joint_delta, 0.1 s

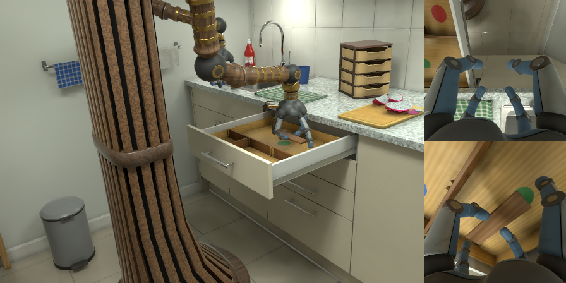R joints -71 17 72 76 -17 -82 4, 570 -82 828, 0 0 -100, 100 -2 0, 40, tips 0 -31 163, 116 0 177, 0 29 163, -116 0 176. L joints 74 69 -118 106 61 -72 -3, 538 399 1018, -1 0 -100, -71 70 1, 80, tips 0 50 179, 50 0 179, 0 -50 179, -50 0 178. Torso joints 654. Base. Camera -485 -1205 1413, 47 81 -35, 85 -53 -8

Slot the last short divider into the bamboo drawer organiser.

R489493502512506496505485t500504497i500500500m500493496r500500500 L497499502500500498503501t500500500i500500500m500501500r500500500 B500500500
